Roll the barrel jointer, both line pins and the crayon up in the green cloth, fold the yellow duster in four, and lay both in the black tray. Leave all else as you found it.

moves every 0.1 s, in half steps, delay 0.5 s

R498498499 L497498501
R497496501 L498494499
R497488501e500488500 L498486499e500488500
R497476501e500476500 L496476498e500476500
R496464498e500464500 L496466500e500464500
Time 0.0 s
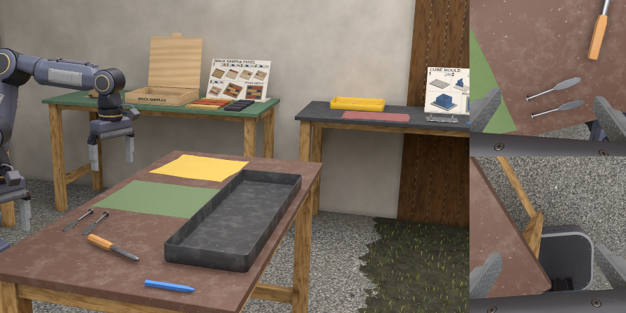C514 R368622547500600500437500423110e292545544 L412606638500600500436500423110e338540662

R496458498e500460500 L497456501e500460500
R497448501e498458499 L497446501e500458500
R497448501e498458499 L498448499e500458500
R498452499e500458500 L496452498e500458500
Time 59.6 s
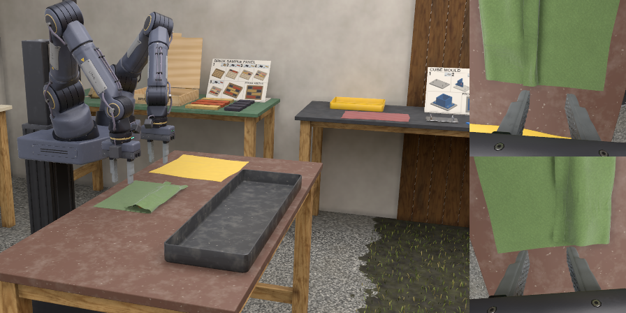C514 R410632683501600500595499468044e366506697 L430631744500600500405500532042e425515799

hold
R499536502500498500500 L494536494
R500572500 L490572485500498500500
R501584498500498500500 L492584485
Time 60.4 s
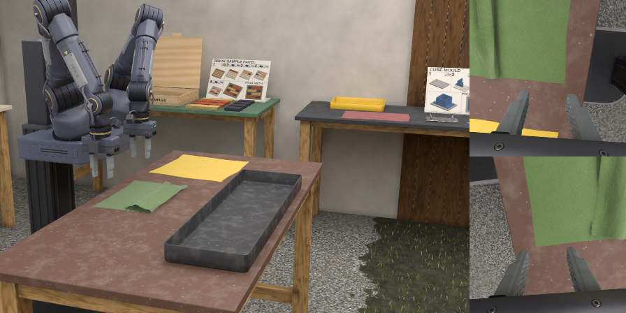C514 R393631689500600500595500468044e359502700 L413631750500600500405500532043e417510798

R500520500500500500496 L499522502500500500497
R500510500 L501510503
R503508499498500499490 L502508501500500500490
R504506500498500499490 L504508502500500500490
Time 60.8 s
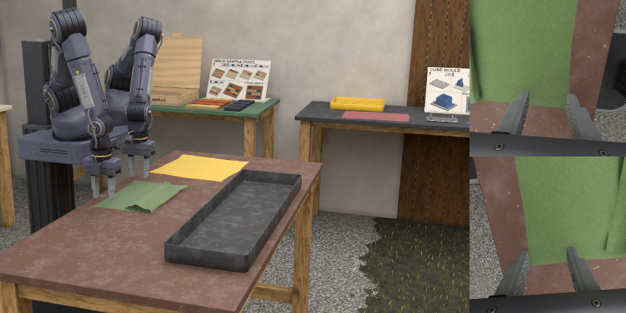C514 R393648688500600500595500469044e373513692 L412647748499600500405499531043e417521787

R505506498500500500490 L504508502500500500495
R505506498501500498494 L506508501
R507506499499500497490 L509508500500500500490
R511506497498500499490 L512508499500500500490
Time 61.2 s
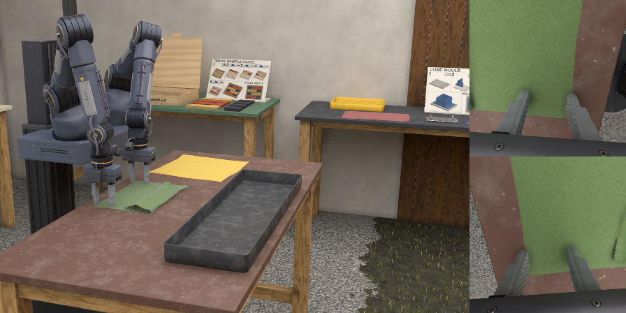C514 R393652688500600500595500469044e377517690 L412652748500600500405500531043e417524784

R516506495500500500490 L516508499500498500490
R519506494 L516508499500498500490
R518506496 L516508499500500500490
R510506498501500498490 L511508501500500500493
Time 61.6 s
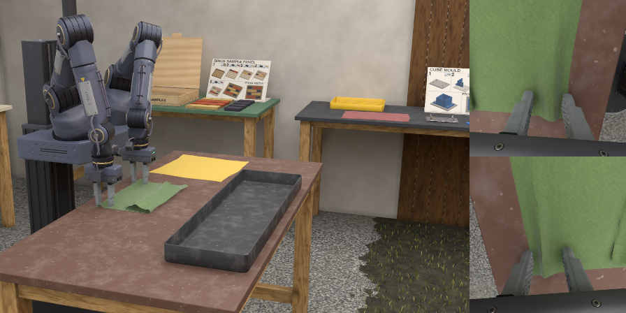C514 R394652688500600500595500469035e377517690 L413652747500600500405500531033e418524784

R506506501499500497490 L506508501501500498494
R502506501498500499490
L503506504
R502504501 L503504504
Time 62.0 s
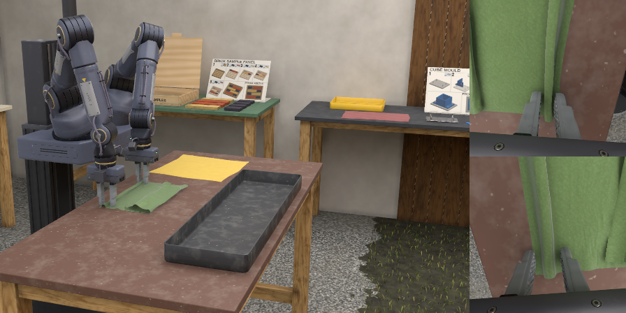C514 R397652687500600500595500469025e378517690 L416652746500600500405500530014e420525785

R502500501501500498492 L501502503
R500496500501500498492 L501496503500500500500
R502488501500500500493 L503488504
R508464497 L510468503
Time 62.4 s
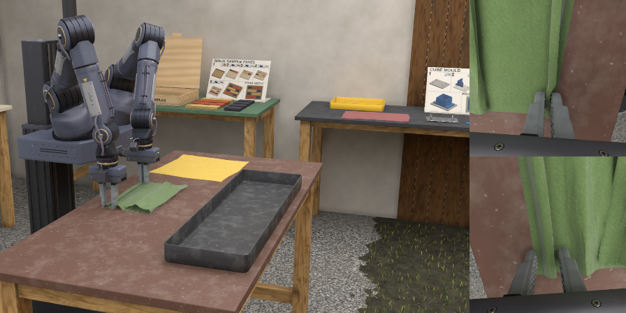C514 R398652686500600500595500469025e378517690 L417652746500600500405500530007e420525785

R514446496 L517450502
R508460497500500500495 L511462501
R504484500 L504484502
hold
